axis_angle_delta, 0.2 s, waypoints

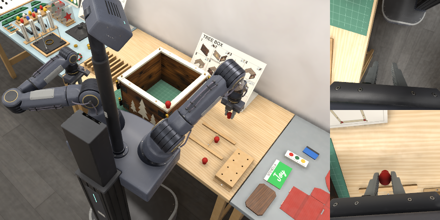R 510 -304 80, 0 0 -100, -12 -99 0, 27. L 152 425 163, 0 0 -100, -100 -8 0, 30. Base. Camera -523 -569 1313, 54 35 -77, 56 -83 1

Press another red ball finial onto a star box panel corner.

right position: 0.9 3.0 4.7; rotation: -0.74 0.64 0.23 0.2; gripper: 0.0
left position: 0.0 0.0 0.0; rotation: -0.98 0.19 -0.03 0.4
base: 0.0 0.0 0.1
